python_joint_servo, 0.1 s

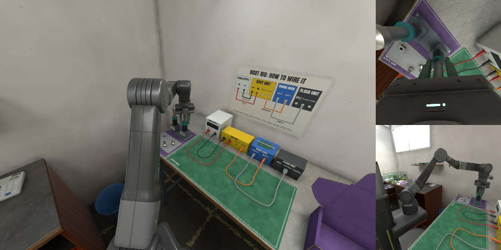R joints 41 49 48 0 83 167, 502 -469 112, 0 1 -100, -46 -89 0, 34. Torso joints 347. Base. Head -36 34. Camera -97 -55 587, 67 -49 -56, -59 -81 0
arm.servo_j([0.715, 0.847, 0.845, 0.003, 1.452, 2.909])
arm.gripper.move(0.034)
torso.move(0.347)
base.move(0.000, 0.000, 0.000)
head.move(-0.633, 0.596)

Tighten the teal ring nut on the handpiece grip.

arm.servo_j([0.715, 0.844, 0.851, 0.002, 1.445, 2.908])
arm.gripper.move(0.028)
